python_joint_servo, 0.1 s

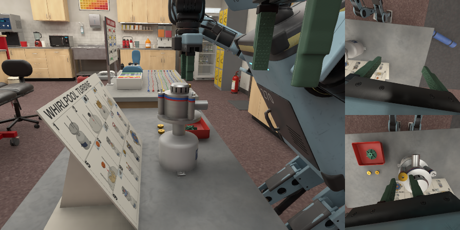R joints 145 15 -86 106 115 -93 74, 388 2 270, -1 0 -100, -32 95 1, 35. L joints 60 121 1 122 131 -100 28, 295 417 348, 0 0 -100, 0 100 0, 110. Torso joints 346. Base. Camera 408 682 375, 3 -95 -32, -100 -4 1
right.servo_j([2.527, 0.253, -1.503, 1.845, 2.006, -1.617, 1.294])
right.gripper.move(0.035)
left.servo_j([1.041, 2.109, 0.021, 2.126, 2.280, -1.749, 0.489])
left.gripper.move(0.110)
torso.move(0.346)
base.move(0.000, 0.000, 0.000)

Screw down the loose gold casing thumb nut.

right.servo_j([2.490, 0.248, -1.466, 1.840, 1.982, -1.656, 0.854])
left.servo_j([1.039, 2.109, 0.021, 2.125, 2.280, -1.749, 0.489])
